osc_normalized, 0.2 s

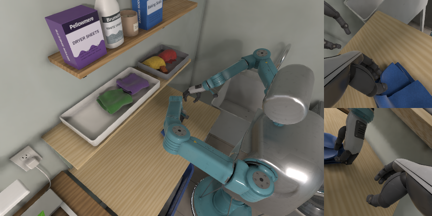R 509 -188 965, 14 7 -99, 87 46 16, 42, tips 15 18 124, 21 75 125, 4 76 125. L 495 -22 904, 1 31 -95, 2 95 31, 23, tips 15 -28 124, 21 -66 125, 4 -66 125. Base. Camera 229 590 1787, 36 -56 -75, -82 -57 3

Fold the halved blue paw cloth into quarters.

[0.000, -0.007, 0.000, 0.000, 0.000, 0.000, 0.11, 0.000, 0.000, 0.000, 0.000, 0.000, 0.000, 0.000, 0.000, 0.000, 0.002, -0.053, 0.034, 0.000, 0.000, 0.000, 0.40, 0.000, 0.000, 0.000, 0.000, 0.000, 0.000, 0.000, 0.000, 0.000, 0.000, 0.000, 0.000]
